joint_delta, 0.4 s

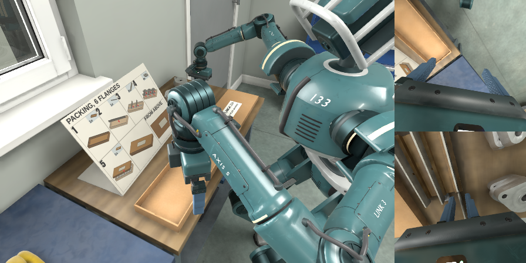R joints 55 106 -79 93 99 -66 -65, 263 -617 32, 1 0 -100, 78 -63 0, 24. L joints 92 35 -66 97 95 -115 63, 453 161 255, 0 0 -100, 0 100 0, 110. Torso joints 255. Base. Camera 515 497 679, -16 -76 -63, -98 21 0

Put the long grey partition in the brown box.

R500500500500500500500476 B500500500
